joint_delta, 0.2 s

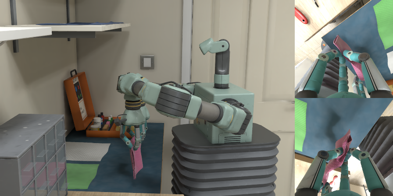R joints 98 14 -80 112 -120 122 74, 383 1 142, 0 0 -100, -96 27 0, 3, tips 0 -9 147, 7 8 147, -7 7 147. L joints 114 36 -97 114 -105 108 27, 424 148 165, 0 0 -100, 96 -27 0, 4, tips 0 7 146, 7 -9 147, -7 -9 147. Torso joints 313. Base. Camera 582 1488 643, -15 -97 -21, -99 16 0

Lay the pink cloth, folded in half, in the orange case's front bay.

R510501506495510504490497t500510495i499495499m501496499 L511500503495507510491496t500491495i498505498m502506498 B500500500
